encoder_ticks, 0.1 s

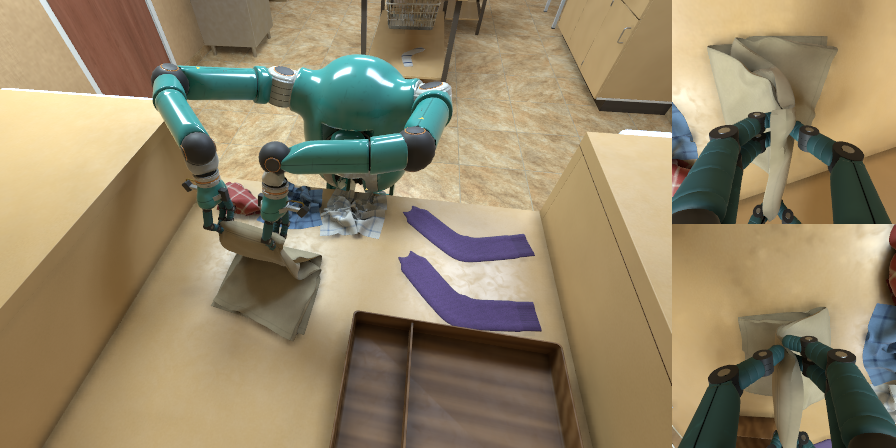R joints 115 74 -91 101 101 -78 -127, 520 -242 172, 16 0 -99, -99 4 -16, 0, tips 0 -7 143, 12 6 145, -12 9 145. L joints 116 27 -79 79 -91 81 75, 532 -83 173, 28 -8 -96, 96 -3 28, 3, tips 0 12 144, 12 -8 144, -12 -8 145. Torso joints 458. Base. Camera 991 252 878, -60 -22 -77, -28 96 -5
3354,2885,1016,3199,3200,1158,602,0,0,-7,143,12,6,145,-12,9,145,3372,2360,1153,2942,1016,2968,2897,3,0,12,144,12,-8,144,-12,-8,145,458,0,0,2048

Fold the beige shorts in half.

3331,2862,1010,3167,3180,1176,596,0,0,9,134,12,-6,139,-12,-6,138,3353,2351,1142,2918,992,2940,2879,0,0,-7,135,12,5,139,-12,6,139,458,0,0,2048
